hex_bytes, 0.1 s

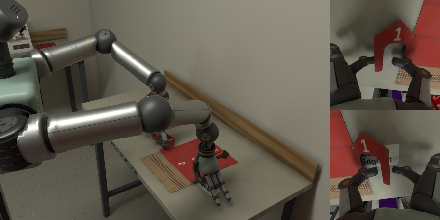R 158 814 882, 4 100 -6, 52 -7 -85, 30, tips 0 -25 129, 23 101 130, 0 23 131, -23 100 132. L -22 815 1169, -3 100 6, 53 7 -85, 29, tips 0 24 129, 23 -101 131, 0 -22 131, -23 -103 129. Base. Camera 1711, 0 48 87, 100 -1 0

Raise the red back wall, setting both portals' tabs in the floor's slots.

8177E47CA800800800C4E80080080080080080080080080080080080081B7DE7E3800800800C55800800800800800800800800800800800800800800800
